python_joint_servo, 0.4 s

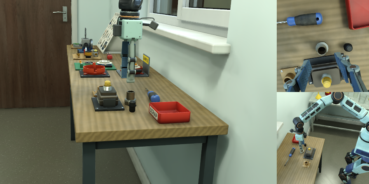R joints 4 62 53 79 -51 64 -142, 559 261 907, 0 0 -100, 32 -95 0, 58. Torso joints 396. Base. Camera 587 -805 1139, 1 96 -26, 100 0 4
arm.servo_j([0.065, 1.082, 0.917, 1.381, -0.892, 1.118, -2.480])
arm.gripper.move(0.058)
torso.move(0.396)
base.move(0.000, 0.000, 0.000)

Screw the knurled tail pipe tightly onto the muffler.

arm.servo_j([0.034, 1.141, 0.883, 1.326, -0.917, 1.094, -2.492])
